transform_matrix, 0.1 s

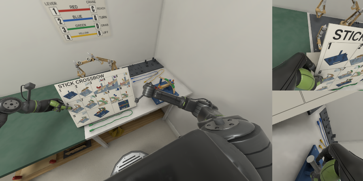R 482 -337 54, -1 -56 -83, 100 0 -1, 18, tips 15 24 124, 15 70 126, 6 43 72, -10 41 63, -22 39 58. L 517 215 145, -32 -73 -61, -87 -4 50, 0, tips 16 -38 124, 17 -50 125, 6 -45 63, -10 -43 56, -22 -42 51. Base. Head -24 49. Camera 94 -32 625, 60 -27 -75, -41 -91 0
right matrix: -0.007 1.000 -0.007 0.482 0.828 0.002 -0.560 -0.337 -0.560 -0.009 -0.828 0.054; gripper: 0.018; thumb: 0.015 0.024 0.124; index: 0.015 0.070 0.126; middle: 0.006 0.043 0.072; ring: -0.010 0.041 0.063; little: -0.022 0.039 0.058
left matrix: 0.389 -0.865 -0.316 0.517 -0.686 -0.043 -0.726 0.215 0.615 0.499 -0.610 0.145; gripper: 0.000; thumb: 0.016 -0.038 0.124; index: 0.017 -0.050 0.125; middle: 0.006 -0.045 0.063; ring: -0.010 -0.043 0.056; little: -0.022 -0.042 0.051
base: 0.000 0.000 0.000
head: -0.421 0.850

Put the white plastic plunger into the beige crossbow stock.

right matrix: -0.007 1.000 -0.007 0.482 0.828 0.002 -0.560 -0.332 -0.560 -0.009 -0.828 0.054; thumb: 0.015 0.023 0.124; middle: 0.006 0.043 0.074; ring: -0.010 0.041 0.064; little: -0.021 0.039 0.058
left matrix: 0.388 -0.865 -0.317 0.517 -0.689 -0.044 -0.724 0.215 0.612 0.500 -0.613 0.144; thumb: 0.014 -0.053 0.119; index: 0.019 -0.037 0.119; ring: -0.010 -0.043 0.055
